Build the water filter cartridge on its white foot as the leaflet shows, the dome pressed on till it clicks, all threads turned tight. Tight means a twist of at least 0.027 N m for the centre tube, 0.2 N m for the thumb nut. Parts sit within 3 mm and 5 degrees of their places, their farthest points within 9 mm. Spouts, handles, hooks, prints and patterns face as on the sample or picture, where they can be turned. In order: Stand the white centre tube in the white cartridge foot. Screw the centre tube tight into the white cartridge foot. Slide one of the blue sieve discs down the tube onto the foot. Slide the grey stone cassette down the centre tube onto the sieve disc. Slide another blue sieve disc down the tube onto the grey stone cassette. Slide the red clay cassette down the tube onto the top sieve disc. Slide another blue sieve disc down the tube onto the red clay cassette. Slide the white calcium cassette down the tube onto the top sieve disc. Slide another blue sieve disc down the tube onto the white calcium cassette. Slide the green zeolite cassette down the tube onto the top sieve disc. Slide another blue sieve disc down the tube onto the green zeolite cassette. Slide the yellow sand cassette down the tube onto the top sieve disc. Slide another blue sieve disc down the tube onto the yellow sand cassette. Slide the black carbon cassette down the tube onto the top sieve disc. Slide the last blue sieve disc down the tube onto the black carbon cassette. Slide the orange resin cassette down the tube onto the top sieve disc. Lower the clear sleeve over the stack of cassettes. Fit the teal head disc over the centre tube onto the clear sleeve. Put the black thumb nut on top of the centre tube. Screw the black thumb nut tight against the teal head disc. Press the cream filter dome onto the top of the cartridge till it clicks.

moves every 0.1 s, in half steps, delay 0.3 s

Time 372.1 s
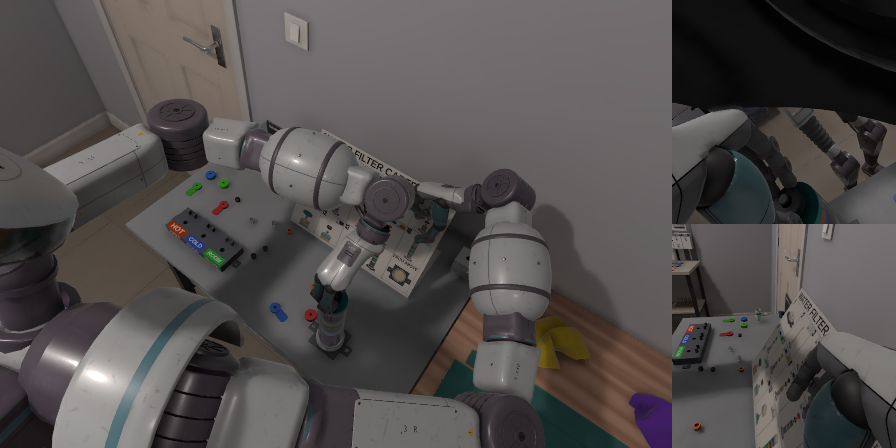C554 R551706402459588478454501589039t522517645i522598646m509554593e569681284 L505700353497600496560505580024t522466653i533421654m509423654e425649413

L500502502500494500500
L500502502500488500500t501500500i500499500m500499500
L500502500500478500500t501501500i500499500m500499500
L500500502500446500500t501504500i500495500m500496500e450506530
L498500502500412500500t500507500i500492500m500489500
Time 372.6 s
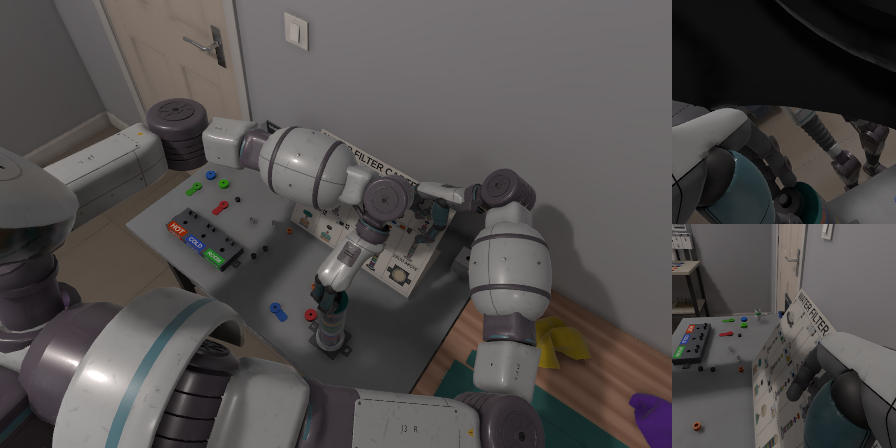C554 R551706402459588478454501589039t522517645i522598646m509554593e569681284 L505700353497600496557505582028t521468653i534419655m509422655e424649413

L495498503500396498500t500505500i500494500m500491500e396502555
L496498501498394498500t499501500m500495500
L498498500498402498500t500498500e401478542
L498498498497410497500
L498498498498418498500e433448526
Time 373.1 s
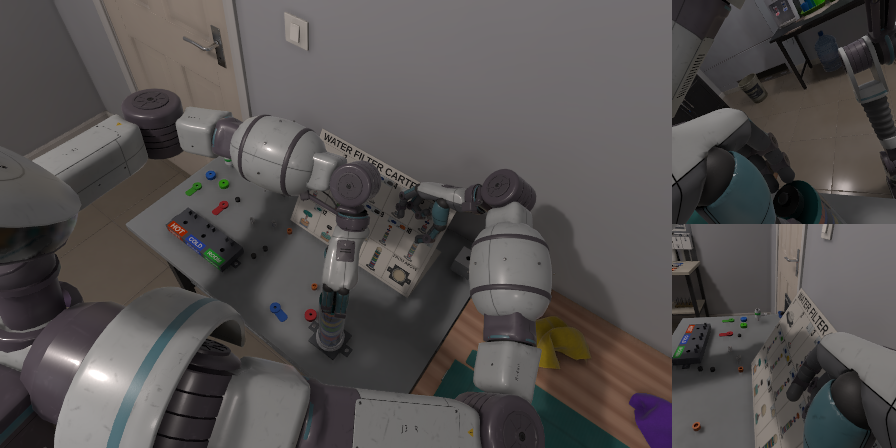C554 R551706402459588478454501589039t522517645i522598646m509554593e569681284 L505701353499600497495503600042t522474653i534412655m509412655e409650422

L498502500498428498500
L498498500499436496500
L498500498498438498500e474466509
L498500498498438498500
L498500498500438498500
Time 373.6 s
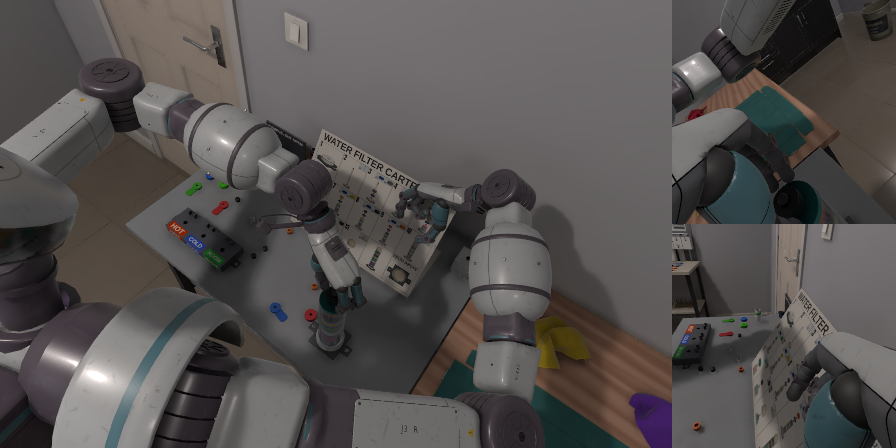C554 R551706402459588478454501589039t522517645i522598646m509554593e569681284 L505701353502600498428503569040t522472653i534412655m509412655e390639430

L498498498500440498500
L500500498500434500500
L500500498502426500500
L503500497502418498500
L503500497502406498500e577530474
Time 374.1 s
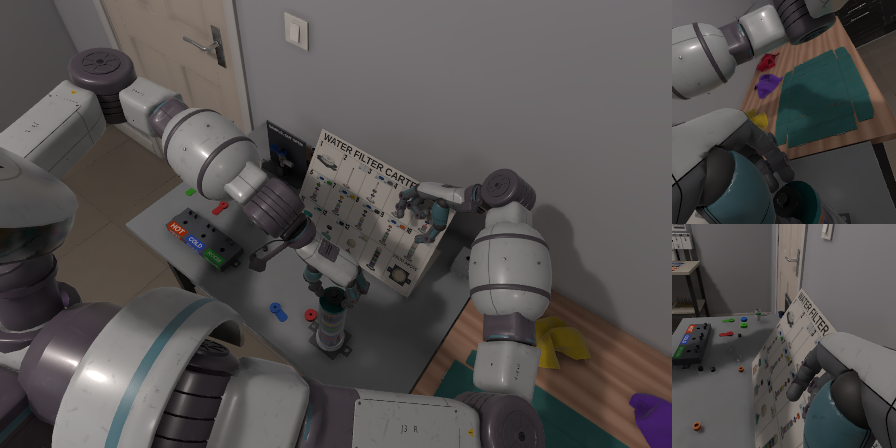C554 R551706402459588478454501589039t522517645i522598646m509554593e569681284 L505701353504600499402504520040t522472653i534412655m509412655e387634431

L503500497502398500500
L503498497504394501500e618524448
L503498497504400501500
L501498496506436501500
L498500498506474501500
